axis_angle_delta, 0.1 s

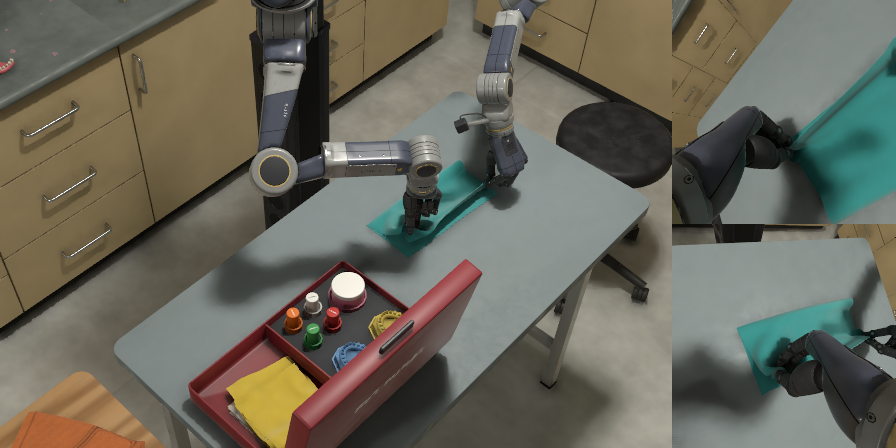R 384 -150 838, 22 -35 -91, -47 78 -42, 0, tips 16 43 122, 23 57 125, 6 56 125, -10 43 56, -22 42 51. L 429 92 834, -26 6 -96, -94 23 26, 0, tips 15 -41 125, 25 -49 125, 3 -47 125, -10 -42 56, -22 -42 51. Base. Camera 1168 -1267 2353, -45 50 -74, 74 67 0

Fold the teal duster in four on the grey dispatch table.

right position: 0.2 -0.3 -0.6; rotation: 0.79 0.61 0.00 2.5; thumb: 0.2 1.3 -0.6; index: -0.2 -0.9 -0.4; middle: 0.0 -0.9 -0.5; ring: -0.1 0.0 0.0; little: 0.1 -0.1 0.1
left position: 0.1 0.1 -0.5; rotation: 0.78 -0.46 -0.43 0.1; thumb: 0.2 -2.4 -1.0; index: -0.5 1.2 -0.5; middle: 0.2 1.1 -0.6; ring: 0.0 0.0 0.0; little: 0.1 0.0 0.0
base: 0.0 0.0 0.0
